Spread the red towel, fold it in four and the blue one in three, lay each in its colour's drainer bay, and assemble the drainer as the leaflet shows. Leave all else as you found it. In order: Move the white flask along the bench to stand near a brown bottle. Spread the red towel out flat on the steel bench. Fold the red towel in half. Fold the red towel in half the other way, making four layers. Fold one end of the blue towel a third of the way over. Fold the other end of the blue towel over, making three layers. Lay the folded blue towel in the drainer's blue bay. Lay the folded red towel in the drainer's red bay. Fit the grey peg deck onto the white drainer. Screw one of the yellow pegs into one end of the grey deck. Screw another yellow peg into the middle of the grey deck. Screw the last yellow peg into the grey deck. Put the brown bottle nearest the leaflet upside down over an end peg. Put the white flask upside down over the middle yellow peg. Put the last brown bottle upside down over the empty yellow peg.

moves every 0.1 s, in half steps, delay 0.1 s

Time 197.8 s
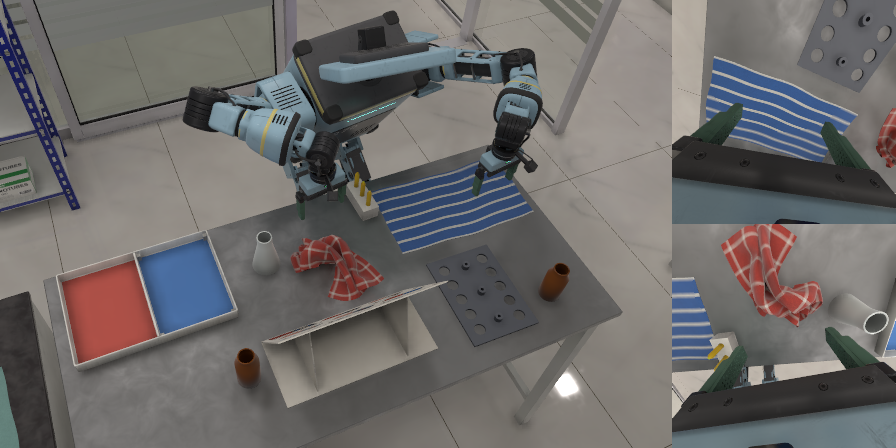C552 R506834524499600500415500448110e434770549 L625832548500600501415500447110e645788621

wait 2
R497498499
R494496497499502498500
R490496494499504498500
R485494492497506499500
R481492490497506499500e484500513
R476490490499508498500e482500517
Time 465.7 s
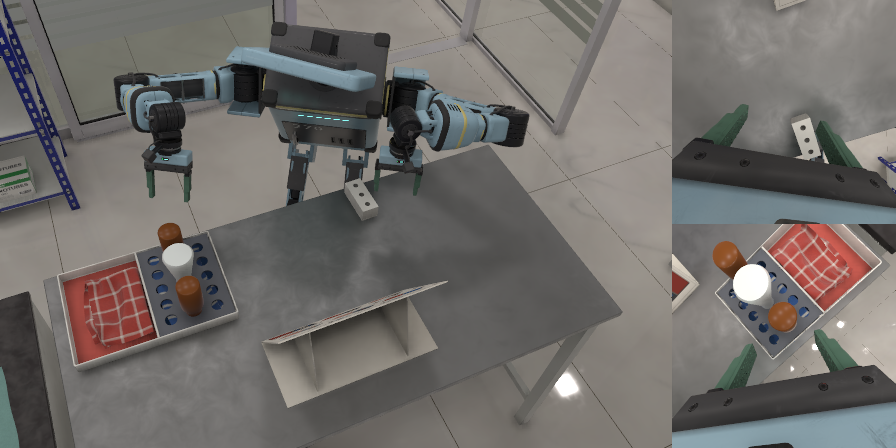C552 R408824520494590456401500512082e371805602 L558834542498598483401500511095e631797570

hold
hold
hold
hold
hold
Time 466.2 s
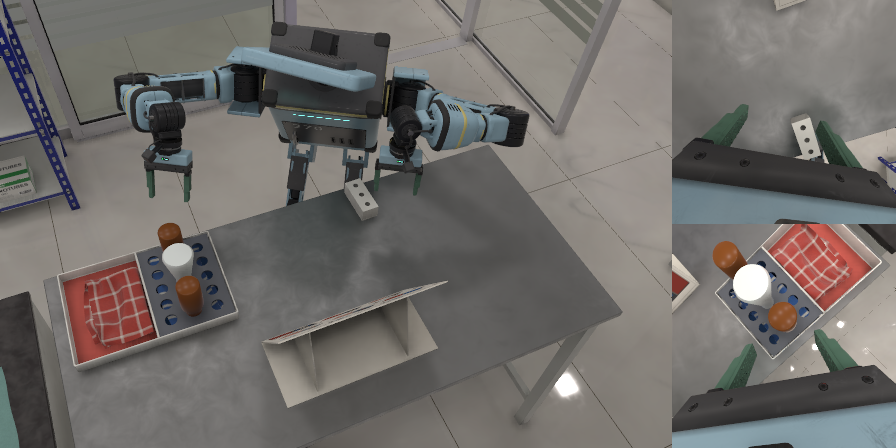C552 R408824520494590456401500512082e371805602 L558834542498598483401500511095e631797571

done
